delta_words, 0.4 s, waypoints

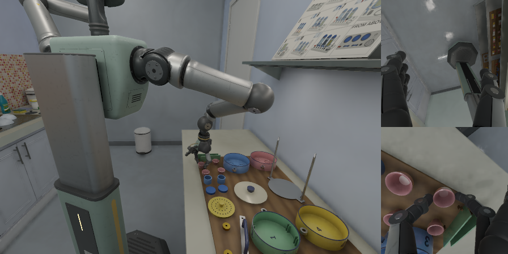R 70 513 813, -3 100 4, -65 -5 76, 37, tips 0 -29 145, 23 102 129, 0 26 147, -23 102 129. L -544 64 1180, 0 100 0, 94 0 -34, 126, tips 0 76 145, 23 -74 147, 0 -74 147, -23 -74 147. Base. Camera 1367, 1 35 94, 100 -2 0

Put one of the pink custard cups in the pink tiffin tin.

R right 0 close 19t500504499i500494505m500492498r500494505 L right 0 tipaway 0 B500500500
